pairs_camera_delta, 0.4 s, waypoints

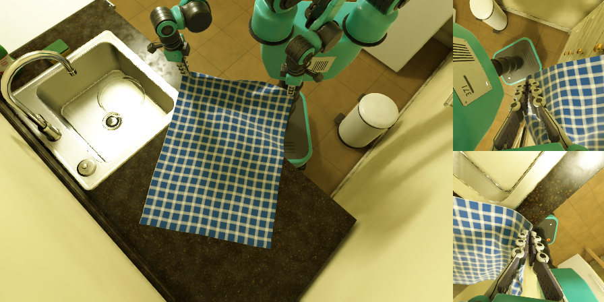R -156 -305 1122, 12 31 94, 20 -94 28, 2. L 242 -228 1113, 11 26 96, -19 95 -24, 3. Camera 1220, 4 -36 -93

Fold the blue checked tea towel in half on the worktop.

R: position x=+3 y=-11 z=+25 rotation rx=+1.0 ry=+1.3 rz=-0.5 grip=-2 | L: position x=+3 y=-10 z=+26 rotation rx=+1.9 ry=+1.0 rz=-0.3 grip=+2
